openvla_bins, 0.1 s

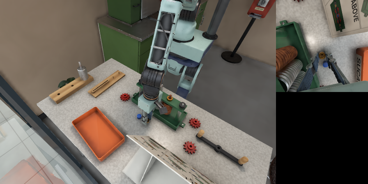R 46 133 735, -3 67 74, -64 56 -53, 27. Base. Camera 671, 2 -67 -75

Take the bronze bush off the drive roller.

128 128 127 127 128 128 74 128 128 128
